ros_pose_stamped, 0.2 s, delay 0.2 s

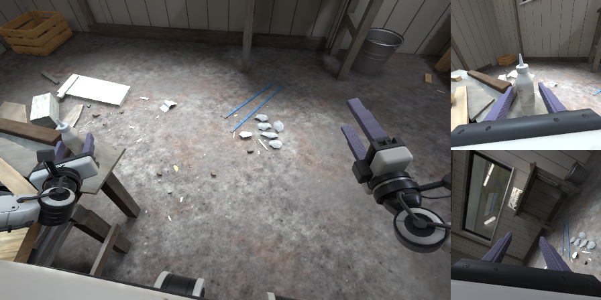R 558 -212 627, 97 23 0, 7 -27 -96, 75. L 473 516 491, 81 52 -27, 54 -84 1, 68. Base. Head 10 52. Camera 144 13 978, 61 11 -79, 17 -99 0
right_pose: {position: {x: 0.5585, y: -0.2120, z: 0.6271}, orientation: {x: -0.610, y: 0.357, z: -0.512, w: 0.489}}
right_gripper: {position: 0.0748}
left_pose: {position: {x: 0.4728, y: 0.5164, z: 0.4909}, orientation: {x: -0.764, y: -0.227, z: -0.580, w: 0.165}}
left_gripper: {position: 0.0677}
base: {forward: 0.0000, left: 0.0000, turn_left: 0.000}
head: {pan: 0.172, tilt: 0.907}

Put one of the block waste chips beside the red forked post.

right_pose: {position: {x: 0.5585, y: -0.2120, z: 0.6269}, orientation: {x: -0.610, y: 0.357, z: -0.511, w: 0.489}}
left_pose: {position: {x: 0.4387, y: 0.4945, z: 0.4997}, orientation: {x: -0.764, y: -0.227, z: -0.580, w: 0.165}}
